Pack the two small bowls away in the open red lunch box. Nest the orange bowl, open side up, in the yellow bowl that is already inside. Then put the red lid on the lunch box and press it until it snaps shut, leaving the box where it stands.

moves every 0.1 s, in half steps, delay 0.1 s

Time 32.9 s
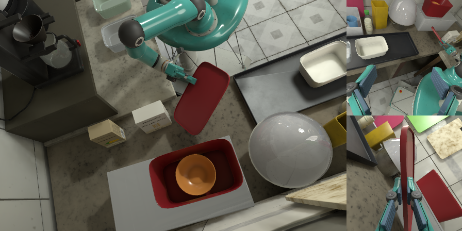C568 R478726366578484439457416467007e433662388 L592656463480555419403475508096e545624552

R491446466535500465500
R489446468533500467500
R487446468533500467500
R487444468533502465500
R487444468533502465500
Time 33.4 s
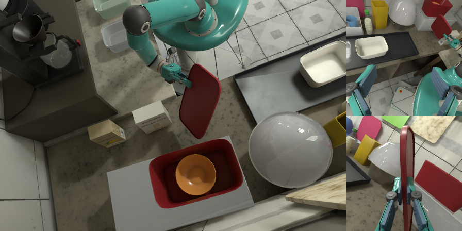C568 R475712356573481434436447444007e442650391 L592656463480555419403475508096e545624552

R487444470533500463500
R485444471531500463500
R485446473531500463500
R483446473529500461500
R481446473529500461500
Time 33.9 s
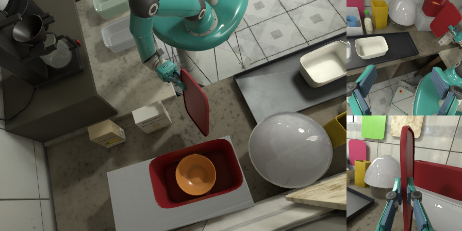C568 R472697348566478428425489435007e451639398 L592656463480555419403475508096e545624552

R479446473527498459500
R479446473525500459500
R477446473525500459500
R477448473525500459500
R477450473523498459500
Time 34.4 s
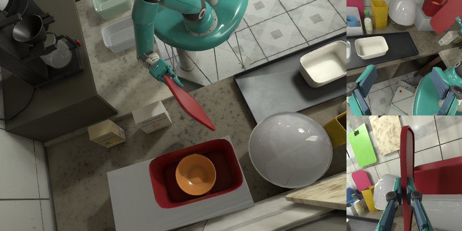C568 R466683341558473423430532436007e458633404 L592656463480555419403475508096e545624552

R481454471523498457500
R483456471523500457500
R487460470523500457500
R491466466523500459500
R493476458525500459500
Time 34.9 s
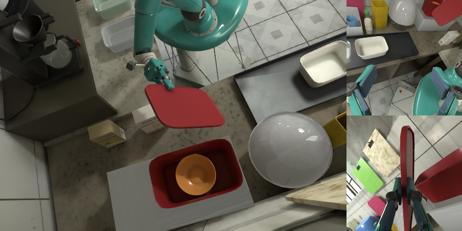C568 R462672333548470417451569447007e463629408 L593656463480555419403475508096e545625552

R494484450525502459500
R494496436527506459500
R497510422527508461500
R501526410529510465500
R503540402529512469500
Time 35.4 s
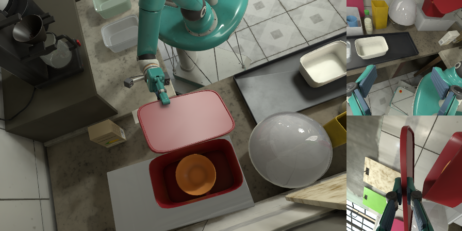C568 R461670318536474410477591465007e465629408 L593656463480555419403475508096e545624552

R505546402529514471500
R507548408527512475500
R506540428521510481500
R506530448514508486500
R503516472508504492500
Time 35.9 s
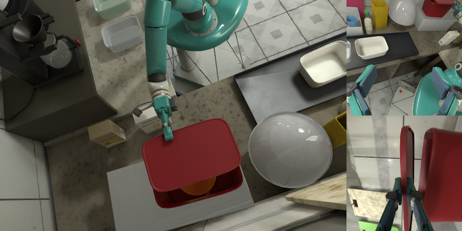C568 R462682293521489403501599489007e464635396 L593656463480555419403475508096e545625552

R500506492504502498500
hold
hold
R498512500492502500500
R494526500484502497500
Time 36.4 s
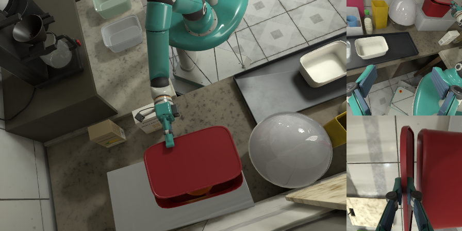C568 R462684291519491402502600491007e464637394 L592656463480555419403475508096e545624552

R494534500486502496500
R496532502490502498500
R500518502
R500506502
hold
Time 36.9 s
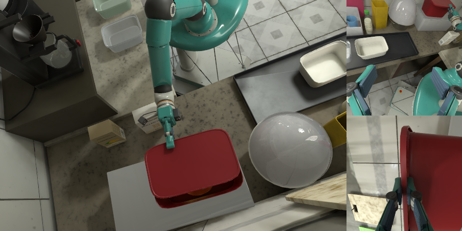C568 R461691291517481403504598482007e462643387 L592656463480555419403475508096e545624552

hold
R500498500502500500521
hold
hold
hold
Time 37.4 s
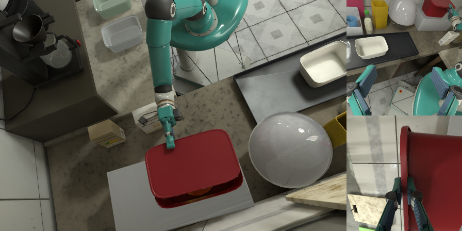C568 R462691291517482403505598483017e462642388 L592656463480555419403475508096e545625552

hold
hold
R498498504
R491498526
R488498550
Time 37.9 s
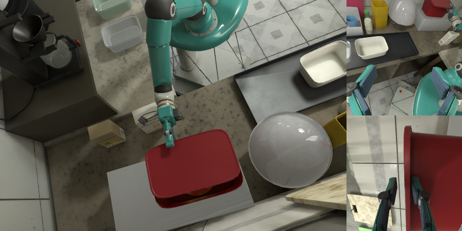C568 R461691293517482403504598483028e462642389 L593656463480555419403475508096e545625552

R498492556506498502500
R514486547514498504500
R533482529522498507500
R544482513524498507500
R536486487518498505500
